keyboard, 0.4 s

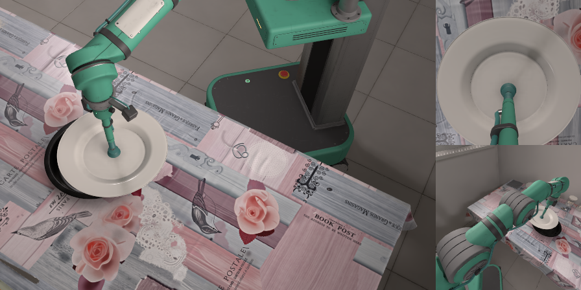R -224 1062 694, 1 100 0, -45 0 -89, 0. Camera 1908, 3 83 56, 100 -3 0

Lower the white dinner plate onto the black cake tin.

> a48 f17 w25
